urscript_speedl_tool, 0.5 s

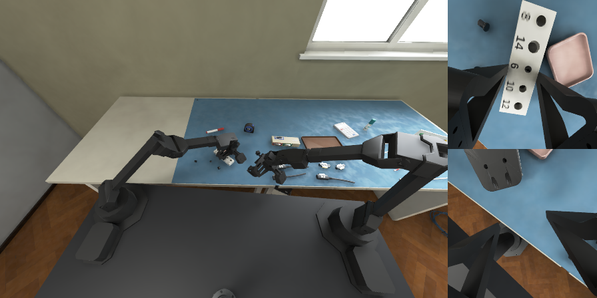R 147 638 421, -38 86 34, 68 1 74, 66. L 6 715 549, -18 96 20, 71 -2 70, 39. Camera 761, 0 76 65, 100 0 0

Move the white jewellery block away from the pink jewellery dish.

speedl(in_tool([0.000, 0.000, 0.000, 0.00, 0.00, 0.00]), a=5) # right
rq_move(0) # right
speedl(in_tool([0.089, -0.022, -0.006, -0.12, -0.01, 0.42]), a=5) # left
rq_move(121) # left
